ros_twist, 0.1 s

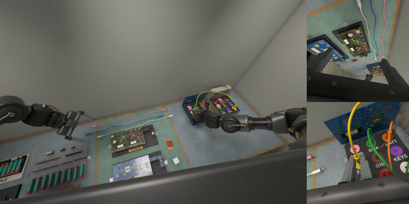R 517 -371 86, 75 -1 -67, -1 -100 0, 12. L 420 290 204, 0 -57 -82, 90 -35 24, 110. Base. Head -9 53. Camera 124 -11 766, 60 -9 -80, -15 -99 0

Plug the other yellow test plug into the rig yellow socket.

right_twist: {linear: {x: 0.000, y: 0.000, z: 0.000}, angular: {x: 0.00, y: 0.00, z: 0.00}}
right_gripper: {position: 0.000}
left_twist: {linear: {x: 0.000, y: 0.000, z: 0.000}, angular: {x: 0.00, y: 0.00, z: 0.00}}
left_gripper: {position: 0.110}
cmd_vel: {linear: {x: 0.000, y: 0.000}, angular: {z: 0.00}}
head: {pan: 0.00, tilt: 0.00}
